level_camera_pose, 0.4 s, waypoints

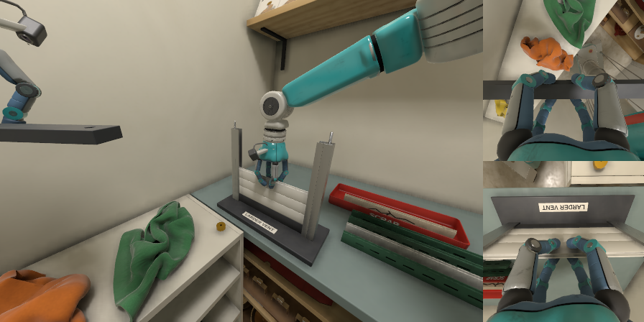R 85 230 424, -2 100 0, -4 0 100, 18, tips 0 -16 123, 16 0 123, 0 16 123, -16 0 123. L -274 27 163, 1 100 1, 79 -1 61, 37, tips 0 25 122, 25 0 122, 0 -25 122, -24 0 122. Base. Head -12 21. Camera 365, 0 36 93, 100 0 0
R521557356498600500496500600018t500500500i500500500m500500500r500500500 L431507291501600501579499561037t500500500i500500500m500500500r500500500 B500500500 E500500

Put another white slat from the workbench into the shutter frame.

R526521351498600500496500600029t500494500i506500500m500505500r496500500 L431507291501600501579499561022t499480490i477507489m492524488r530506483
